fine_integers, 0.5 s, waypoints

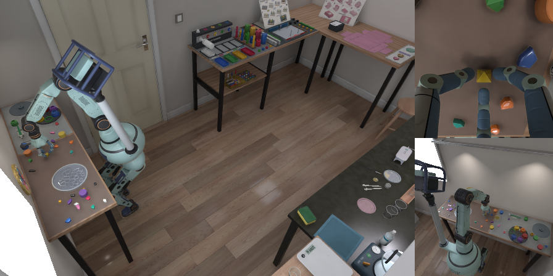R 347 -43 31, 0 0 -100, -52 -85 0, 31, tips 0 -24 146, 20 12 147, -20 11 147. Base. Camera 248 1534 1411, -42 -56 -71, -80 60 1
34678,-4276,3096,-30196,8525,13,3090,0,-2367,14627,2047,1157,14652,-2015,1143,14691,0,0,0

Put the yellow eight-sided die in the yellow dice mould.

34675,-4270,2233,-30195,8521,-3,1443,0,-1597,14627,1327,791,14659,-1094,600,14684,-11,-12,0
